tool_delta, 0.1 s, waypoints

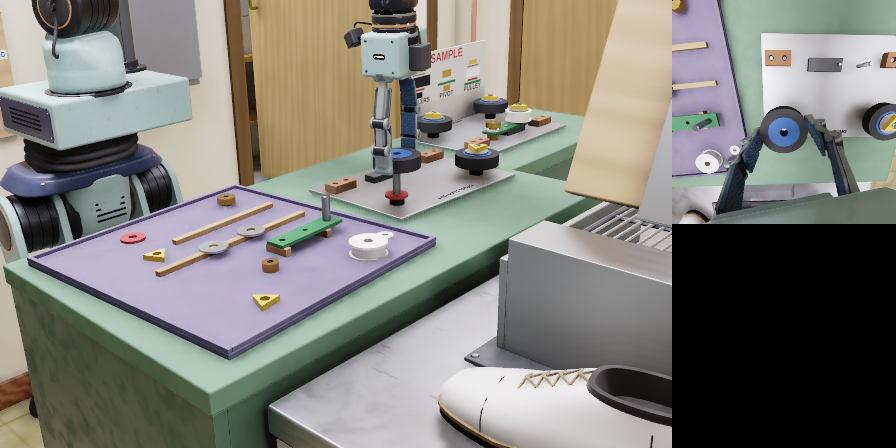R 79 329 1138, 1 100 0, 52 -1 86, 71. Base. Camera 417, -1 36 93, 100 4 0

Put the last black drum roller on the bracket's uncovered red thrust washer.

R501500501500500500491 B500500500
